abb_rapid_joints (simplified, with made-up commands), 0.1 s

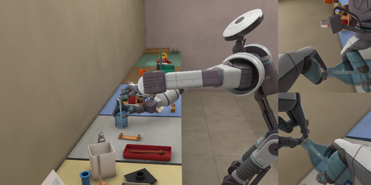R joints 90 16 -96 75 144 23 13, 863 243 99, 20 95 -23, 98 -20 1, 74, tips 26 11 153, 32 105 154, 7 107 155. L joints 118 48 -111 111 3 -61 43, 855 218 232, 68 53 -50, -70 68 -23, 0, tips 17 -43 152, 24 -70 155, 9 -56 79. Torso joints 467. Base. Camera -213 1682 848, 50 -81 -31, -85 -52 -3
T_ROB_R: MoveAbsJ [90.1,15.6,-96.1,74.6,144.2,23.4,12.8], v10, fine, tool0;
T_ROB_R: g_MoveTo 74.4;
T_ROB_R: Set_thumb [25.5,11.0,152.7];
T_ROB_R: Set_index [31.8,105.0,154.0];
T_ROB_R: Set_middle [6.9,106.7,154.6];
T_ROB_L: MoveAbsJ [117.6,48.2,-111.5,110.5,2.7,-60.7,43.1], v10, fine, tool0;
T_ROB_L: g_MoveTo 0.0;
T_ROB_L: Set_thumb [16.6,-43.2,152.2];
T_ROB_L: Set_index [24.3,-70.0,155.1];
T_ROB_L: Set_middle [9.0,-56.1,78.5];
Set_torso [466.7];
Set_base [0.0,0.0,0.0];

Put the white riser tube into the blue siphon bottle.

T_ROB_R: MoveAbsJ [89.8,15.4,-96.0,73.8,144.2,22.8,13.1], v100, fine, tool0;
T_ROB_R: g_MoveTo 59.6;
T_ROB_R: Set_thumb [24.6,51.1,146.6];
T_ROB_R: Set_index [29.6,79.4,152.1];
T_ROB_R: Set_middle [5.9,94.3,152.8];
T_ROB_L: MoveAbsJ [117.8,48.2,-112.4,110.1,1.4,-60.0,45.5], v80, fine, tool0;
T_ROB_L: Set_thumb [23.6,-62.5,146.4];
T_ROB_L: Set_index [28.0,-49.0,146.9];
T_ROB_L: Set_middle [9.0,-56.1,78.4];
Set_torso [464.5];
Set_base [0.0,0.1,0.0];
